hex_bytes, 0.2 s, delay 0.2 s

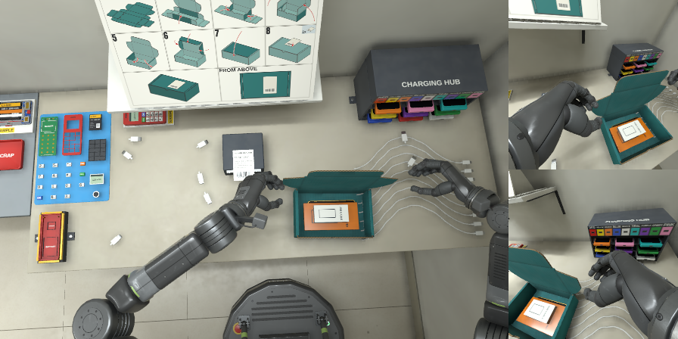R 419 988 192, -71 71 1, 2 0 100, 26, tips 15 27 124, 21 67 125, 4 67 125, -13 68 122, -28 70 109. L 60 960 151, 66 75 -2, -2 -1 -100, 21, tips 15 -30 123, 21 -64 125, 4 -67 125, -12 -68 121, -27 -70 109. Base. Camera 1984, 0 98 22, 100 0 0

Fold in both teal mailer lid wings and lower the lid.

8758058AF800800800BB38008008008008008008008008008008008008008008008517D48BD800800800BBD800800800800800800800800800800800800800800800800800800
